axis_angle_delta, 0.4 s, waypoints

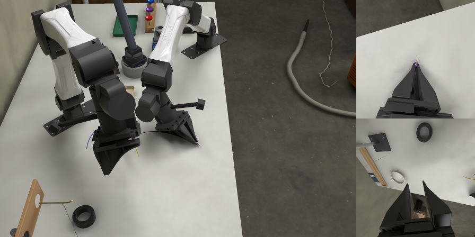R 455 -396 1000, 37 -9 -93, -76 55 -36, 34. L 414 -83 816, 52 15 -84, 29 -96 1, 6. Camera 974 -610 1701, -54 45 -72, 66 76 -2

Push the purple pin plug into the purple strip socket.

right position: 0.0 0.0 0.0; rotation: -0.34 0.68 0.65 0.1
left position: -2.8 -1.3 5.3; rotation: -0.51 0.84 0.21 24.5; gripper: 0.0
